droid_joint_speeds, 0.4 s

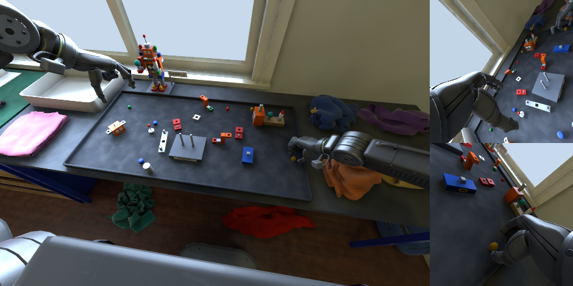R joints 88 68 -112 114 57 -34 33, 521 -244 33, 0 0 -100, 87 49 0, 28, tips 13 19 105, 20 60 105, 5 60 106, -8 34 56, -18 33 50. L joints 121 83 -101 115 99 -67 3, 498 322 282, 1 0 -100, -87 50 -1, 69, tips 13 2 104, 20 -80 105, 5 -80 105, -9 -34 55, -18 -33 50. Torso joints 607. Base. Camera 168 10 549, 58 9 -81, 14 -99 0

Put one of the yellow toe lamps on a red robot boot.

[-0.06, -0.04, 0.00, -0.05, -0.04, 0.04, 0.02, 0.65, 0.000, 0.000, 0.000, 0.000, 0.000, 0.000, 0.000, 0.000, 0.000, 0.000, 0.000, 0.000, 0.000, 0.000, 0.000, 0.00, 0.00, 0.00, 0.00, 0.00, 0.00, 0.00, 0.14, 0.000, 0.000, 0.000, 0.000, 0.000, 0.000, 0.000, 0.000, 0.000, 0.000, 0.000, 0.000, 0.000, 0.000, 0.000, 0.000, 0.000, 0.000, 0.000]
